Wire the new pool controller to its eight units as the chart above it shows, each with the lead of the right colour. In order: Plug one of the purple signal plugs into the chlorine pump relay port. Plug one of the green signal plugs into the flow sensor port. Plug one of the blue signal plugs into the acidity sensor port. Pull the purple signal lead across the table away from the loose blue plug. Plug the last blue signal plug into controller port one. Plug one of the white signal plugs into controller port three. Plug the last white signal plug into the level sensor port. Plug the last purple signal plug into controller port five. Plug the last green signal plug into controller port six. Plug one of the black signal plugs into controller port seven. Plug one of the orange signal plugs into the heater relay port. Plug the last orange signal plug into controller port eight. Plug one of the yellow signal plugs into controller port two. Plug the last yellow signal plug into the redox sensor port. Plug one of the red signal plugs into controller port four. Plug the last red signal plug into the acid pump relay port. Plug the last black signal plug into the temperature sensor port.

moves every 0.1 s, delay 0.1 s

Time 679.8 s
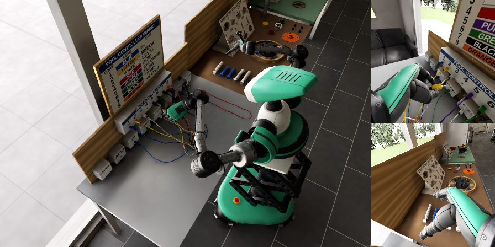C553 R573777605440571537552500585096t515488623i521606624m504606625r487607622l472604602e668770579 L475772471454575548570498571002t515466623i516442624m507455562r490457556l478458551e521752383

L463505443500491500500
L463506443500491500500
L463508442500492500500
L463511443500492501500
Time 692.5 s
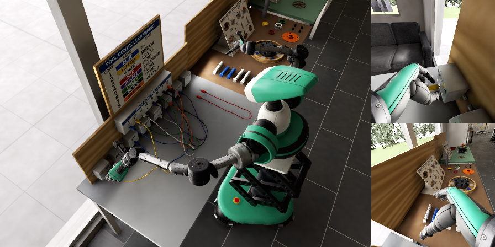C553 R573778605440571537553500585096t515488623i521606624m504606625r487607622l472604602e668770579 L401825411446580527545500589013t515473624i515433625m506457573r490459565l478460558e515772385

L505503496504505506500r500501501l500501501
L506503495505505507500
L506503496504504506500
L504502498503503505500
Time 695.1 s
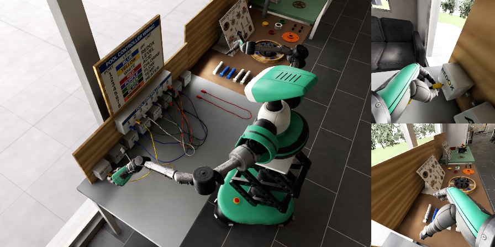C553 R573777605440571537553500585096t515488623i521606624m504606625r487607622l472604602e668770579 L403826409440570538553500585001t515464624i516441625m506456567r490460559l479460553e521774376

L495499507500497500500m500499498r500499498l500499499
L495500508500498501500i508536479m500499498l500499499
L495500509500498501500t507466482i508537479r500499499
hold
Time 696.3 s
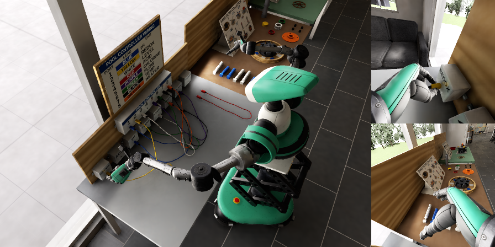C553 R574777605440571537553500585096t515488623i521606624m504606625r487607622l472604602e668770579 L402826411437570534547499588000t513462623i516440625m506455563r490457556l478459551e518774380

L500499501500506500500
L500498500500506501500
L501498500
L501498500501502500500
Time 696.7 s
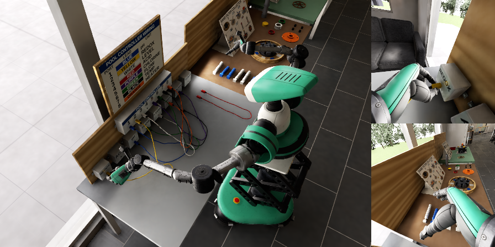C553 R573777605440571537553500585096t515488623i521606624m504606625r487607622l472604602e668770579 L402826410439570537552500585000t515463623i516441625m506455563r490457556l478459551e519774378

hold
hold
Lt505474488i506529486
Lt502491497i502510497
Lt500501500i500499500
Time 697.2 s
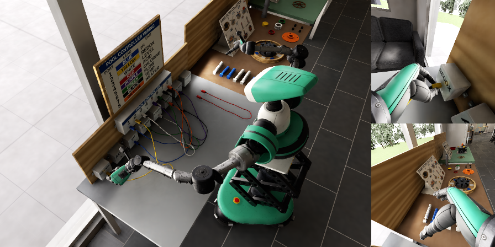C553 R573777605440571537553500585096t515488623i521606624m504606625r487607622l472604602e668770579 L402826410440570539553499585000t515463624i516440625m506455563r490457556l478459551e520774377

Lt500501500i500499500
Lt500502500i500499500
Lt500502500i500499500
L500500500t500507500i499496499m500500502r500501501l500501501
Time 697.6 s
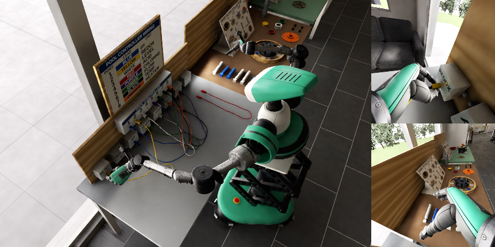C553 R573777605440571537553500585096t515488623i521606624m504606625r487607622l472604602e668770579 L402825410440570539554499584004t515465624i515437626m506455563r490457556l478459551e520774377

Lt500507500i499494499m500499504r500501502l500501504
Li499496499m500500505r500502506l500501503
Li500499500m500501507r500501504l501501506
L501499499m500502506r500502507
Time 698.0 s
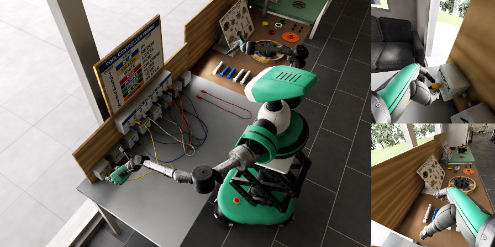C553 R573778605440571537553500585096t515488623i521606624m504606625r487607622l472604602e668770579 L402825411440570539554499584014t515472624i515432625m506455567r490459560l478460554e520774377

L503497498m500500503l501501504
L507492496m500500502
L514487491i500501500m500500502r500500502
L524483485
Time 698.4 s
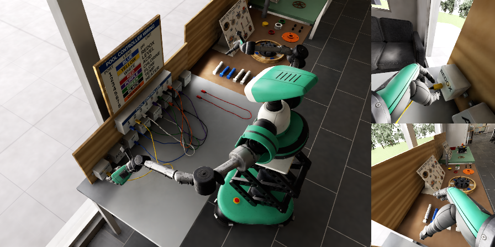C553 R573778605440571537553500585096t515488623i521606624m504606625r487607622l472604602e668770579 L403824410440570539553499585013t515473624i515433625m506456572r490460565l479461559e521774375

L533480481m500500502
L539477480
L539472484500501500500
L535463492
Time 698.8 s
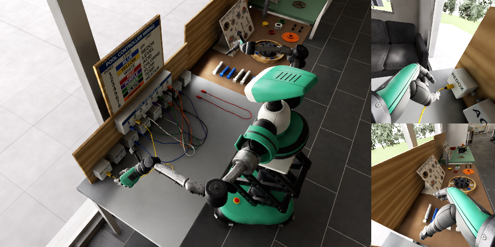C553 R573777605440571537553500585096t515488623i521606624m504606625r487607622l472604602e668770579 L418814401439570538553500585013t515473624i515433625m507457574r490460566l479461559e533776362

L531456500e521508487
L529454505e515508491
L530457511e510506494
L533464520e505502497
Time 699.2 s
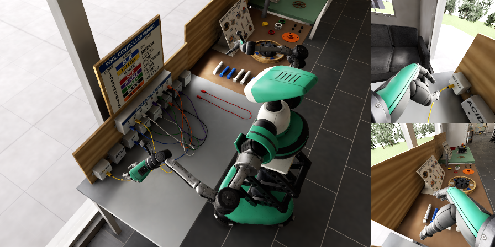C553 R573778605440571537553500585096t515488623i521606624m504606625r487607622l472604602e668771579 L432796401439569538553500585013t515473624i515433625m507456574r490460566l479461559e543780355

L535473530e500499500
L534484538
L532493543
L531499546
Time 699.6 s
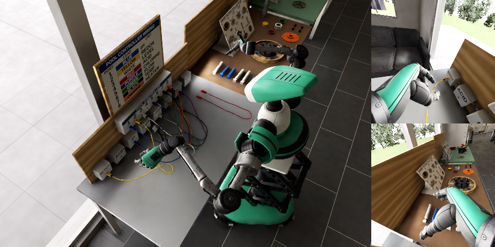C553 R573777605440571537553500585096t515488623i521606624m504606625r487607622l472604602e668770579 L446787414439569539553499585013t515473624i515433625m507456574r490460566l479461559e543780355

L530500546499500499500
L530500546
L530501546
L530502547e475480525
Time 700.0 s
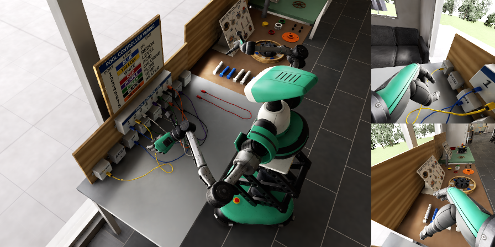C553 R573778605440571537553500585096t515488623i521606624m504606625r487607622l472604602e668770579 L457787431439569538553500585013t515473624i515433625m507456574r490460566l479461559e536774360

L530501546499501500500e475477529
L530500545e475475533
L530501545
L529500546500500500500
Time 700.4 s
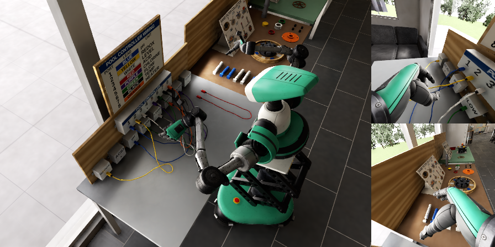C553 R573778605440571537553500585096t515488623i521606624m504606625r487607622l472604602e668770579 L472787454439569539554500584013t515473624i515433625m507456574r490460566l479461559e525765372

L529500546e479476548
L529500545e487466551
L529500545e494461553
L529499545500500500500e501460556
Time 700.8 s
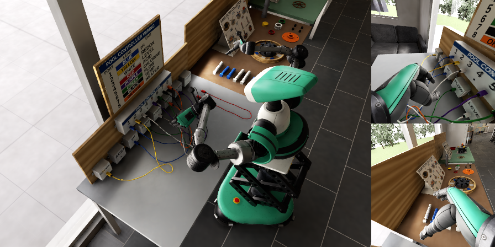C553 R573778605440571537553500585096t515488623i521606624m504606625r487607622l472604602e668771579 L484788474439569539554500584013t515473624i515433625m507456574r490460566l479461559e516754392

L529500544499500500500e509459558
L529500544e517461558
L529500545500500500500e524463557
L529500545e526473556
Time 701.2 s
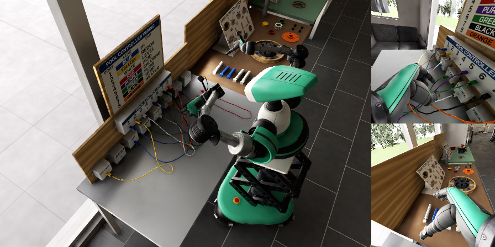C553 R573778605440571537553500585096t515488623i521606624m504606625r487607622l472604602e668770579 L497788494439569538553500585013t515473624i515433625m507456574r490460566l479461559e519737416

L529499546e522486552
L529500546e518498550
L529500546
L529500546
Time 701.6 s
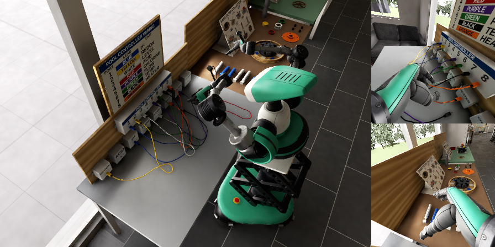C553 R573778605440571537553500585096t515488623i521606624m504606625r487607622l472604602e668770579 L510789514439570538553500585013t515473624i515433625m507456574r490460566l479461559e529730439

L529500545500501501500
L527500543e512522541
L525500539e504532536
L519501532e506527529
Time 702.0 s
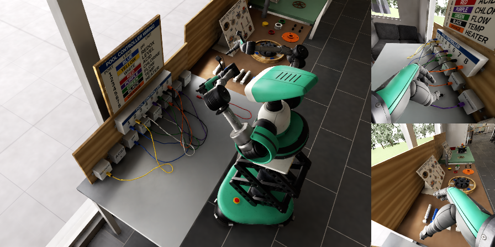C553 R574777605440571537553500585096t515488623i521606624m504606625r487607622l472604602e668770579 L522789532439570538553500585013t515473624i515433625m507456574r490460566l479461559e536735458

L514500524
L510500516
L507500509
L503500504
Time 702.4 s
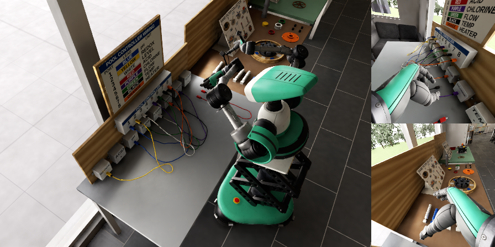C553 R573778605440571537553500585096t515488623i521606624m504606625r487607622l472604602e668770579 L528789542439570538553500585013t515473624i515433625m507456574r490460566l479461559e540743469

hold
hold
hold
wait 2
B500499500
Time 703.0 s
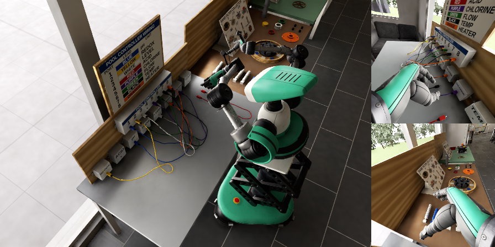C553 R573778605440571537553500585096t515488623i521606624m504606625r487607622l472604602e668770579 L528789542439570538554500584013t515473624i515433625m507456574r490460566l479461559e541743470

B500497500
B500495500
B500494500
B500492500
